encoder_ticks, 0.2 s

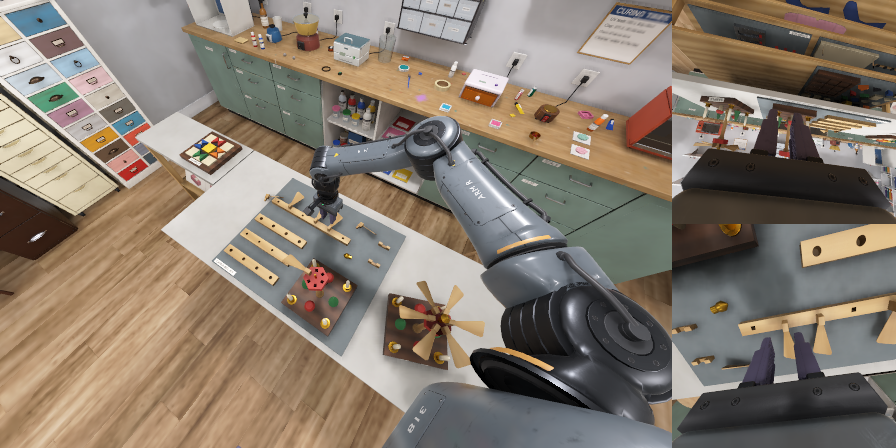R joints 88 37 -122 68 -58 11 -158, 561 -346 133, -1 2 -100, 97 23 -1, 30. L joints -12 91 -54 125 -5 14 27, 214 257 140, 19 -74 -64, 97 25 0, 20. Torso joints 588. Base. Camera 208 -47 865, 37 -35 -86, -69 -72 0
3044,2468,661,2822,1390,2175,246,30,1915,3084,1430,3466,1994,2212,2350,20,588,0,0,2048

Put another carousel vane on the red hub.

3030,2460,658,2806,1400,2169,248,30,1915,3084,1429,3466,1994,2212,2350,20,588,0,0,2048
